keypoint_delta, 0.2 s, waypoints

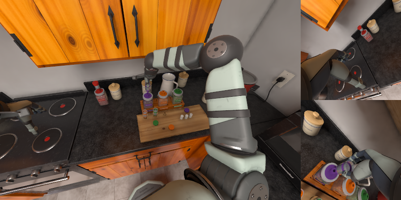R -18 426 534, 0 100 0, -10 0 99, 25, tips 13 20 104, 19 58 105, 4 58 105, -9 36 48. L -388 318 197, 0 100 0, 43 0 -90, 81, tips 13 10 103, 18 -89 104, 3 -89 105, -11 -90 102. Base. Camera 668, 0 73 68, 100 0 0

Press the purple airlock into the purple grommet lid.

R498510501498499515501499485t505538481i498477491m500481491r500500500 L500500500500500500500500500 B500500500
